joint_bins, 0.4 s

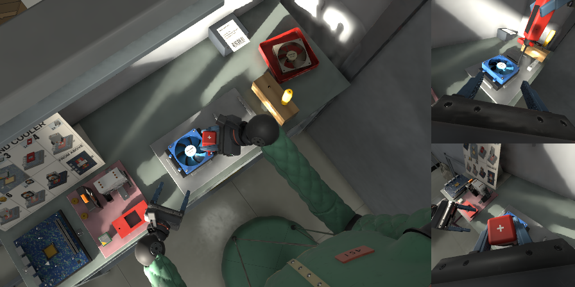R joints -1 -1 -22 129 25 -86 152, 569 58 1064, 40 63 -67, 84 -54 0, 42. L joints -27 12 7 125 69 -55 119, 498 219 946, 63 -68 -38, -74 -67 0, 80. Torso joints 920. Base. Camera 330 166 2135, 19 -12 -97, -50 -87 0

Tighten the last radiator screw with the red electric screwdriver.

127 129 128 129 129 128 128 73 128 128 128 128 128 128 128 186 128 128 128 128
